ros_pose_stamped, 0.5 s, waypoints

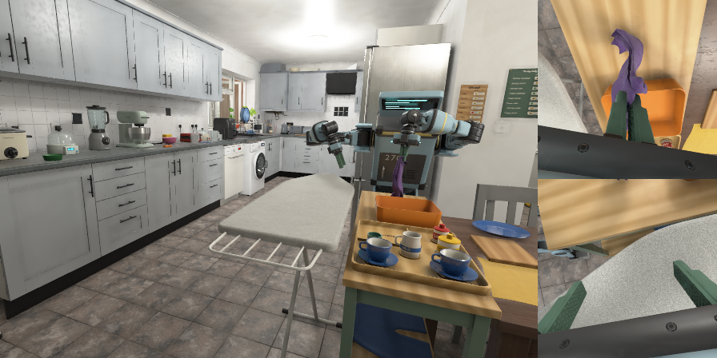R 499 -325 982, 0 39 -92, 100 0 0, 110. L 537 -36 1037, 19 -9 -98, 35 94 -2, 5. Base. Camera 2060 -177 1207, -92 -34 -20, -35 94 3
right_pose: {position: {x: 0.4987, y: -0.3248, z: 0.9819}, orientation: {x: -0.692, y: -0.693, z: -0.142, w: 0.141}}
right_gripper: {position: 0.1100}
left_pose: {position: {x: 0.5373, y: -0.0365, z: 1.0370}, orientation: {x: 0.174, y: 0.979, z: -0.028, w: 0.100}}
left_gripper: {position: 0.0046}
base: {forward: 0.0000, left: 0.0000, turn_left: 0.000}

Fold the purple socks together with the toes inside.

right_pose: {position: {x: 0.4987, y: -0.3246, z: 0.9813}, orientation: {x: -0.692, y: -0.693, z: -0.142, w: 0.141}}
left_pose: {position: {x: 0.4913, y: -0.0112, z: 0.9835}, orientation: {x: 0.017, y: 0.995, z: -0.041, w: 0.088}}
left_gripper: {position: 0.0000}
base: {forward: -0.0001, left: -0.0002, turn_left: 0.000}
